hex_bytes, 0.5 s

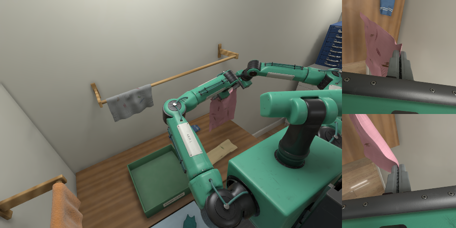R 360 602 1034, -28 82 51, -38 -58 72, 2. L 199 598 929, -26 82 50, -38 -57 73, 2. Base. Camera 1730, -8 60 80, 99 13 0

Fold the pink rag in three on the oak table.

80D950A0179F7FE812F9481E969A2C79C810806F92800800800
